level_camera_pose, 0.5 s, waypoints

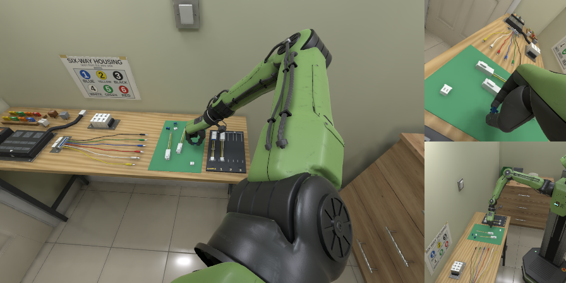R -72 570 505, -5 100 2, -100 -5 6, 3, tips 16 35 124, 15 61 125, 7 45 63, -10 43 55. Head -55 48. Camera 1408, 0 74 67, 100 0 0
R482643376495600502400495506003t500500500i500500500m500500500r500500500 E500500

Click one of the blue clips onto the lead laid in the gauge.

R482647376495600502400495506000t501510497i502489496m500500501
